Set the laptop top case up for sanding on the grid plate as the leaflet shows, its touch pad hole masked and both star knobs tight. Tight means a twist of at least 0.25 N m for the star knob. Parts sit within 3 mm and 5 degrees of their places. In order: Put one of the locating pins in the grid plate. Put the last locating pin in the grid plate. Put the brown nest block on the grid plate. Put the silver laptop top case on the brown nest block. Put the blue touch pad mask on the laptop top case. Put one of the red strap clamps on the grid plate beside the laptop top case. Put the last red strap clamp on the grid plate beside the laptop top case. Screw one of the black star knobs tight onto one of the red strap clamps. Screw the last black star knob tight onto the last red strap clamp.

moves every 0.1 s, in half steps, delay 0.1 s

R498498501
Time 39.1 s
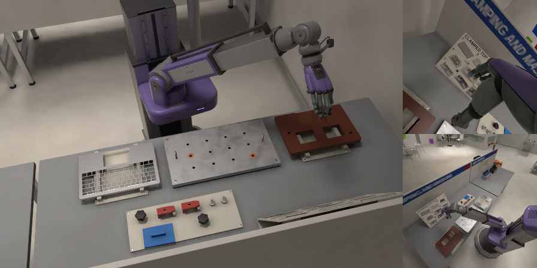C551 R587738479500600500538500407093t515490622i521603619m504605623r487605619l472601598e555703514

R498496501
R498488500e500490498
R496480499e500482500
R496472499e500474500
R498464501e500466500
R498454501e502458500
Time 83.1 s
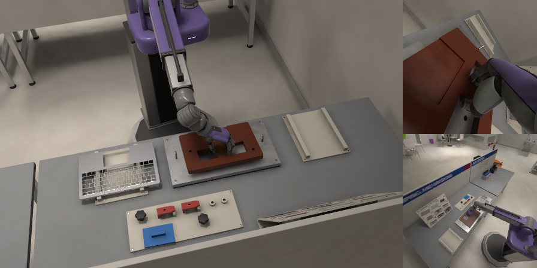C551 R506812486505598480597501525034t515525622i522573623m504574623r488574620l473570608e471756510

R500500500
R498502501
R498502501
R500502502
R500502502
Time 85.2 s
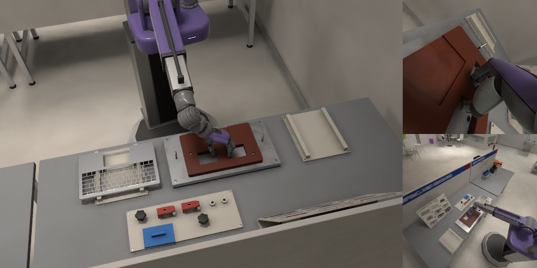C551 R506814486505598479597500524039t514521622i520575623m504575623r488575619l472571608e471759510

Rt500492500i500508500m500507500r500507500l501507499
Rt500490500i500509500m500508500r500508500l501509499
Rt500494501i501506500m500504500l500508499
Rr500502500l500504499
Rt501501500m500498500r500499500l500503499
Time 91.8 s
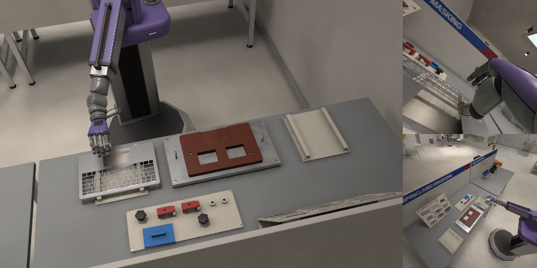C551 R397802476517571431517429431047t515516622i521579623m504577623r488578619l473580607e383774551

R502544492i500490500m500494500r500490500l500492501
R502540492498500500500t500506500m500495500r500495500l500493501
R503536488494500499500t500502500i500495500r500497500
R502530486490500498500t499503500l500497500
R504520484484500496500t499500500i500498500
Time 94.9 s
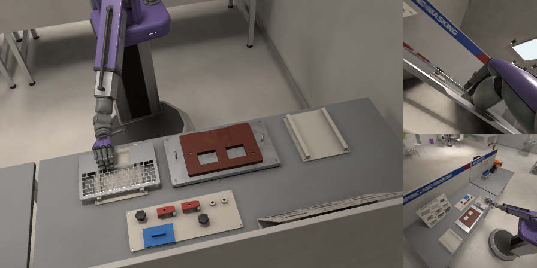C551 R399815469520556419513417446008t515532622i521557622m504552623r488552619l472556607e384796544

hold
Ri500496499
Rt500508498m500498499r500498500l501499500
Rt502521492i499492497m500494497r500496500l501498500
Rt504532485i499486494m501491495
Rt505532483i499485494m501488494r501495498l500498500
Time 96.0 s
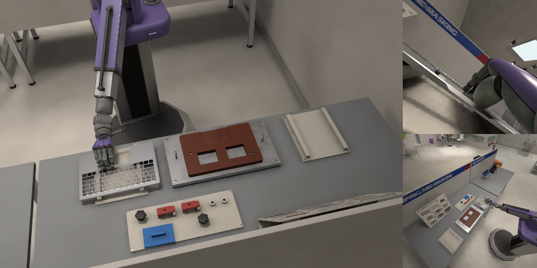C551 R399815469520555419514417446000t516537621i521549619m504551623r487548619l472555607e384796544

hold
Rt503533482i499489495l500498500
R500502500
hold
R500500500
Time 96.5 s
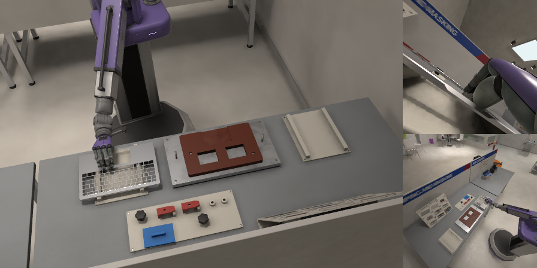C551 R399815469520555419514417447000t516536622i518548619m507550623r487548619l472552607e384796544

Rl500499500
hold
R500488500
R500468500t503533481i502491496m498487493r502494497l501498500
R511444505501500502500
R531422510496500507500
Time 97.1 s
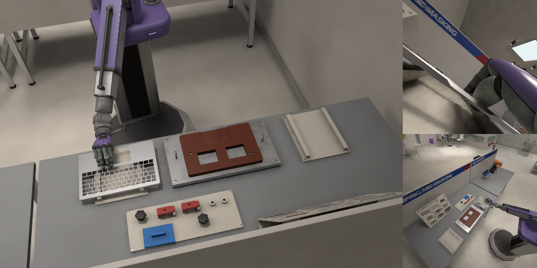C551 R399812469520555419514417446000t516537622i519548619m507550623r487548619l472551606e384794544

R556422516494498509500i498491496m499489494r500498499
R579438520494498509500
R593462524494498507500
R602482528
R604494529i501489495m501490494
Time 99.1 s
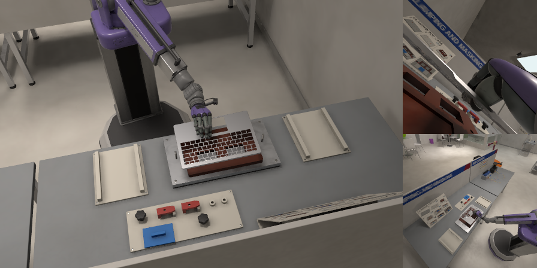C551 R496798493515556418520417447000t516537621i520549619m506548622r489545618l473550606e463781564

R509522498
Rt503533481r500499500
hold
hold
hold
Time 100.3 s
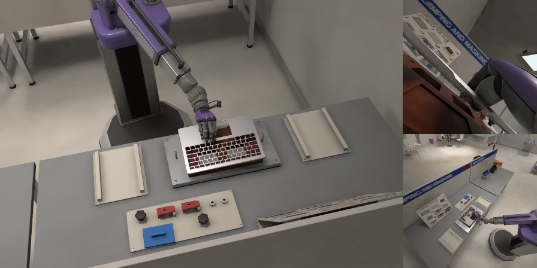C551 R499803492515559421522420444000t516537621i520549619m506548622r488545619l473550606e466784563

R498516501500496506500
R496520501499496506500
R496518501499498504500
R497512505
R496506509
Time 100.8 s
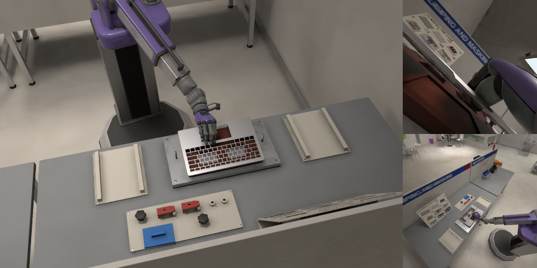C551 R499807493515560421526421445000t516537621i520549619m506548622r488545619l473550606e465787563

R496502509
hold
hold
Rt502533480i500490496
R497498503t501526487i500492497m499490495
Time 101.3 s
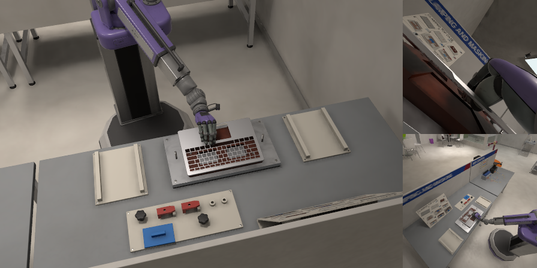C551 R498808494514560421527421445000t516537621i519549619m506549622r488545619l473550606e465788564

R495498511t500509497i501497499m499497499
R493498521502500499500t501500500i502500500m501500500r500501500
R491498527507502498500t500499500i501501500m501501500l500501500
R491496529511502499500i500501500r500501500l500502500
R490494532515502498500t499498499m500500499r500501500
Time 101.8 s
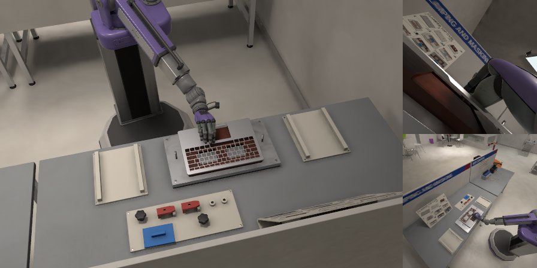C551 R497809497514562423525423442000t516536622i520551620m506551623r488547619l473550606e464787566

R491494527518504494500t500497499i500504501m501505499r500506501l499505501
R493496519518504492500t500497500i500508502m500510500r500510501l500507501
R491496518518504492500t499498500i501508502m499509500r500512500l499510501
R491496520516504494500t499500501i501506502
R492496523511502497500i501504501m498502501r499506500l500506500
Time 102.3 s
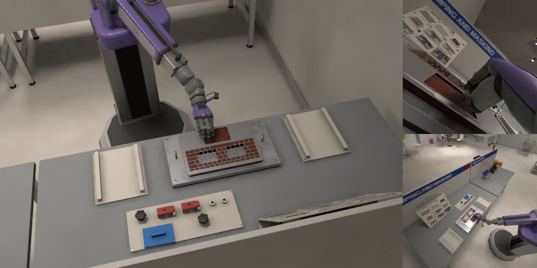C551 R496808504516573433520431430010t515533621i520558622m506559622r488557619l473559608e463780571

R492496523509502498500l500503500
R492498523
R493498521504500501500
R494496517
R496484499502500500500
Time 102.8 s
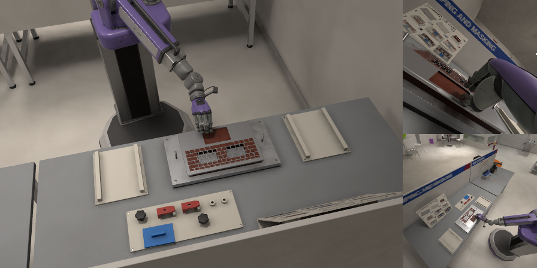C551 R494808510516576437518436426012t515534622i521561622m504561623r487561620l473563608e461777576

R499472479
R497456464m500501500
R489446456500498500500
R474450450502494500500
R459462444502490500500
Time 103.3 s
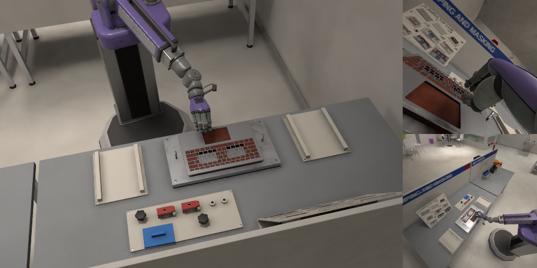C551 R493799502516577439519437425012t515534622i521561622m504561623r487561620l473563608e460769571

R449476442504486501500
R446482443504484501500
R451488450502486500500
R459488459502490500500
R469490469502492500500
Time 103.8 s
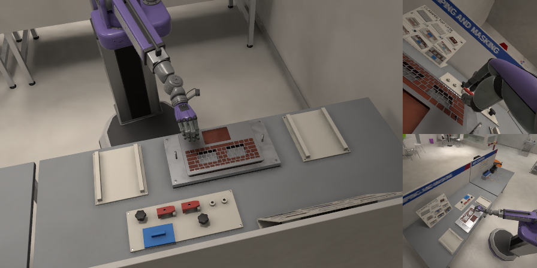C551 R481794488522579444530439426012t515534622i521561622m504561623r487561620l473563608e446763557

R476492480502494500500
R486496488
hold
hold
hold
hold
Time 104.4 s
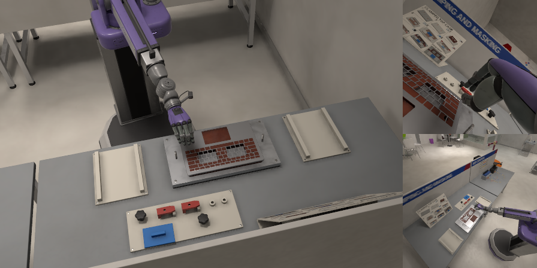C551 R477793484524580445532440427012t515534622i521561622m504561623r487561620l473563608e441762551

hold
R500498500
hold
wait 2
B504500500
B515499500
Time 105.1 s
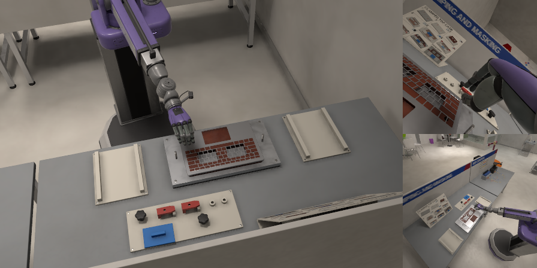C551 R477793484524580445532440427012t515534622i521561622m504561623r487561620l473563608e441762551

B529499500
B540499500
B544498500
B539498500
B530499500
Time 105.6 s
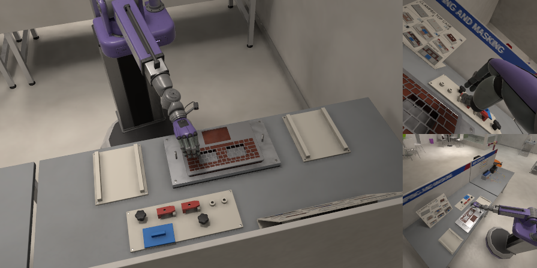C551 R484793467524580445532440426012t515534622i521561622m504561623r487561620l473563608e447762536

B515500500
hold
hold
hold
hold
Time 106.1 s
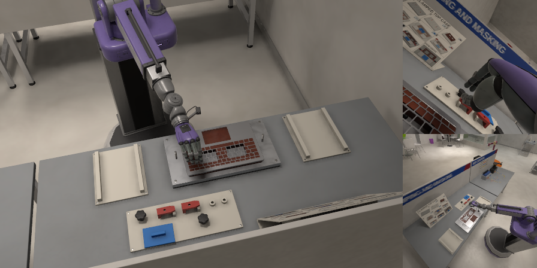C551 R485793462524580445532440427012t515534622i521561622m504562623r487561620l473563608e449761529

hold
R501496494500498498500
R507496479500494498500
R514498460503490497500
R519500443505486497500
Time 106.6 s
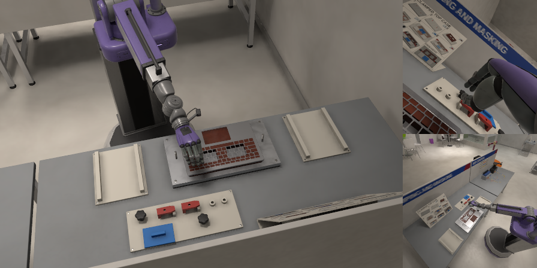C551 R487793458526580447534441427012t515534622i521561622m504561623r487561620l473563608e450762527

R518504428509486498500
R511510416516486500500
R497520406524488504500
R476526399529492509500
R452530395533500515500
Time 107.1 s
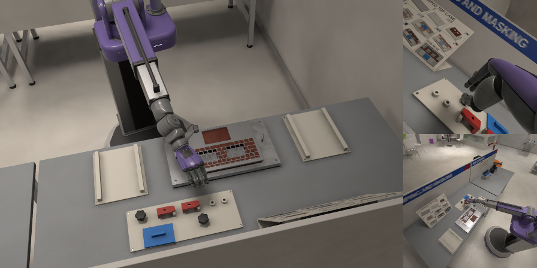C551 R490797438531587462543452424012t515534622i521561622m504562623r487561620l473563608e450761502

R431530392537510518500
R413528395536518521500
R401522401531524522500
R397514412527528523500
R403504426522530520500
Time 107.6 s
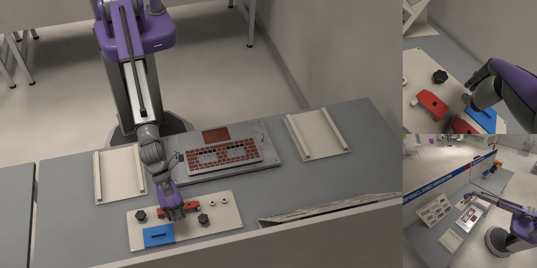C551 R468806411512599490537486408012t515534622i521561622m504562623r487561620l472563608e443757467

R419498444516526517500
R443496463509518513500
R470496482504510509500
hold
hold
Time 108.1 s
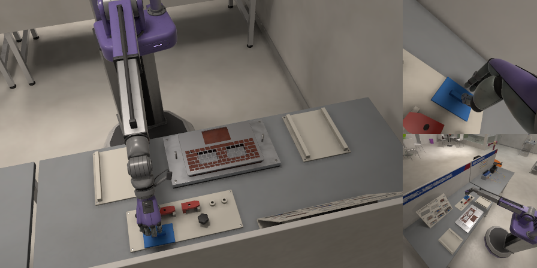C551 R452806400500600501522501402012t515534622i521561622m504562623r487561620l472563608e437752450

hold
R500498502
R500502502t500498500i500503501m500502500r500503500l500503500
R500516502t500494500i500506501m500505500r500506500l500506500
R500530502t500493500i500507501m500506500r500507500l500507500
R500538502
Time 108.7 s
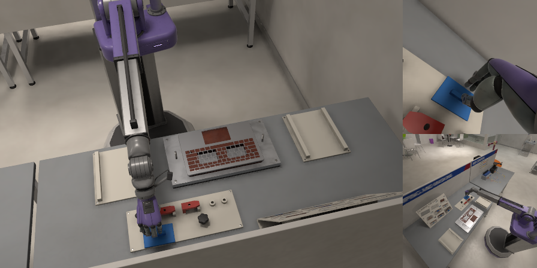C551 R452808400499600500522500402016t515532622i521563623m504563623r487564620l472566608e437754450

R500536502i500502500
R497532503499500498500
R498522501
R498510501
hold
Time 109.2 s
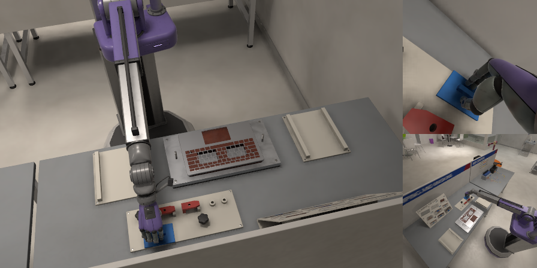C551 R452817400501600500522500402026t515527622i521568623m504568623r487569620l472570608e437762451

R500498502
hold
Rt500504500i500495500m500496500r500497500l500496500
Rt500506500i500493499m500494500r500494500l500494500
Rm500494500
Rt500505500i500495499m500494500r500494500l500495500
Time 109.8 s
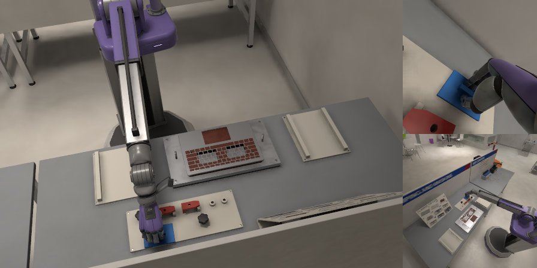C551 R452817400500600500522500402018t515531622i521563623m504564623r487565620l472566608e437762451

Rt500505500m500494500r500494500l500496500
Ri500499500l500496500
Rt500502500m500498499l500497500
Rt500499499i500499500
Ri500498499
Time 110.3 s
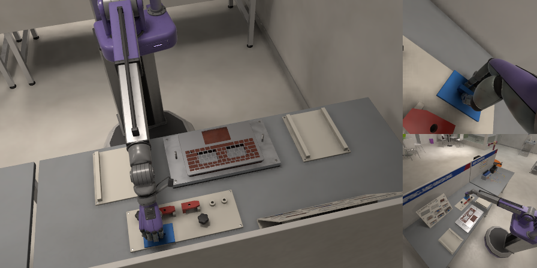C551 R452817400500600500522500402010t515534623i521560622m504559624r487559620l472560608e437762451

Rt501512496i500496499m500495498r501498499l500497500
Rt503525490i500490497m500493497r501496499l500495500
Rt505534483i499484495m501490496r501495498
R500490502t504533482i499481493m501488495
R500470502t503530484m501489495
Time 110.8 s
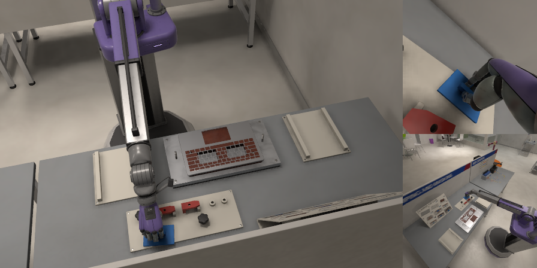C551 R452817400501600500522500402006t516538621i520560622m504558623r488556619l472556607e437762451

R502450509t502525487i500485495m501490496r500498499
R510434527t501521490i500487496m501492496r500499500
R521438549t500518492i500489497m500493497
R533464574500498500500t499516493m500493497
R543488591t499515494i500487496
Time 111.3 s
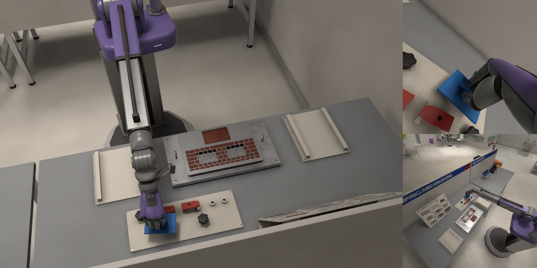C551 R455805407500600499522499402007t516538621i521561622m504558623r488556619l472555607e439752456

R545498598502498500500t499513495i500491498m501494498
R545498600502496500500t499511496i500493498
R543498598i500492498m500495498
R546498596t498510496i500494499r500499500
R547498599500498500500t498509496i500496499m500496498
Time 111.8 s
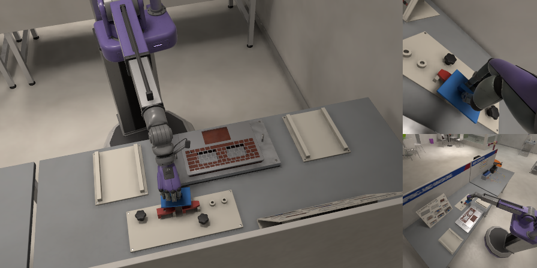C551 R468804433500600499524499403007t516536622i521559622m504558623r488556619l472555607e448750480

R543498598500496500500t498508497m500497499
R543498598502496499500
R545498598t499509497i499495499
R543498598502498500500r500498499
R545498600500496500500
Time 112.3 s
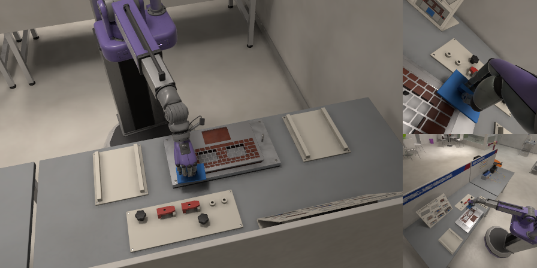C551 R480804459500600499526499403008t515535622i521559622m504558623r488557620l472555607e457750505

R543498598
R544498596502496499500
R543498598
R544498596502498500500
R542498593500498500500
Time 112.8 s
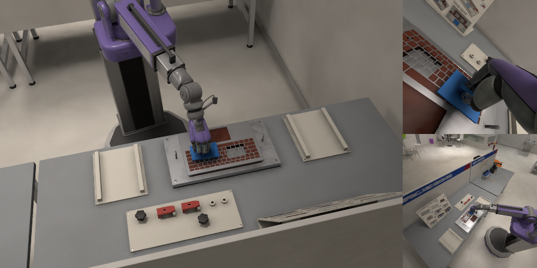C551 R492804485500600499529499404008t515535622i520559622m504558623r488556619l472555607e465750528

R538498584500496500500
R531498572
R525500556502498499500
R517506539
R509508523
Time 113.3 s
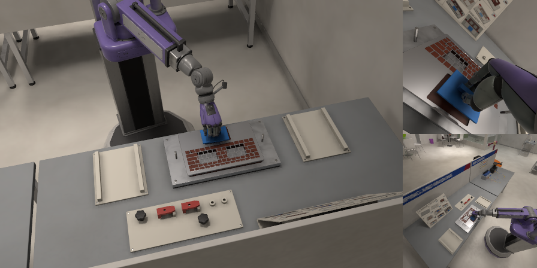C551 R501805504500600499531499405008t515535622i520559622m504558623r488556619l472555607e471749547

R502504509
hold
hold
hold
R498502500500498502500
R498506500499496504500
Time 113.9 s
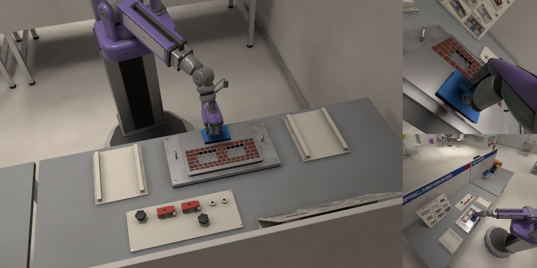C551 R502806506500600500531500405008t515535622i520559622m504558623r488556619l472555607e472750549

R498508500
R498508500500498502500
R498510500
R498510501
R498508501t498509497r500499500
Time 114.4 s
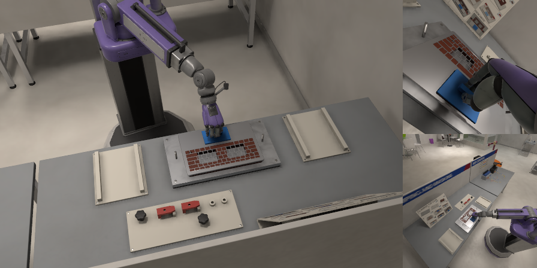C551 R502809506498600499533500406008t515535622i520558622m504557623r488556619l472555607e473752548

R498498500
hold
hold
hold
hold
hold
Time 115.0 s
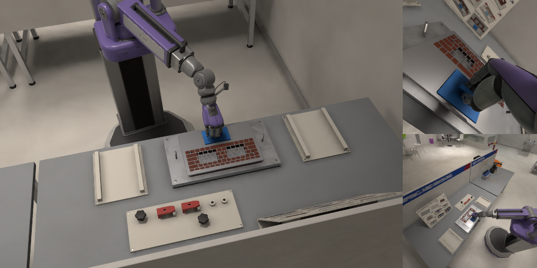C551 R502809506498600499533500406008t514535622i520558622m504557623r487556619l472555607e473753548

hold
R498494501
R498490501502500500500t499508497i500497499m500498499
R498494500506500501500
R499502498507500504500r500498499
R499506498t499509497
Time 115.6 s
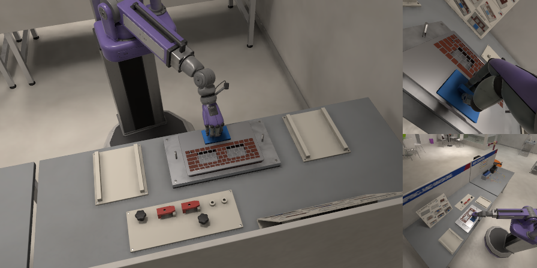C551 R502808506497600502533503406008t514535622i520558622m503557623r487556620l472555607e473752548

R498508500t499510497
Ri500496499
R496500501r501499500
hold
hold
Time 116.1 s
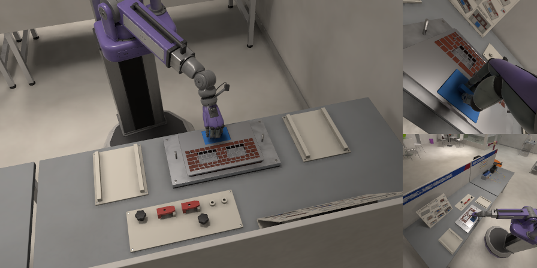C551 R502810506496600503533504406008t514535622i520558622m503558623r488556620l472555607e474753547

Rt499507497i500497499
Rt500503499i500499500m500499500r500499500
Rt500499500i500499500m500501500r499500500
Ri500501500r500501500l500501500
Rt500499500m500501500l500502500
Rt500499500i500501500m500501500r500502500
Rt500497500i500503501m500503500r500503500l500503500
Rt500494500i500506501m500507500r500507500l500508500
Ri500507501m500508500r500507499l498513500
Ri500504500r500508500l499510500
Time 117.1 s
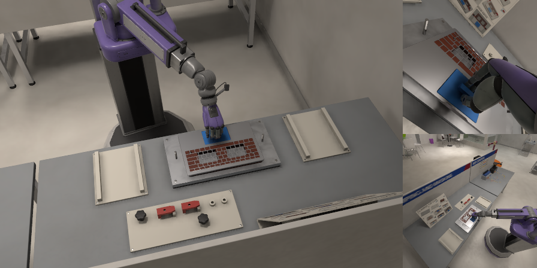C551 R502809506496600503533504406019t515530622i521564623m503563623r488562620l472561608e474753547

Rt500499500l501506500
hold
hold
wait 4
R498496500
R498492500
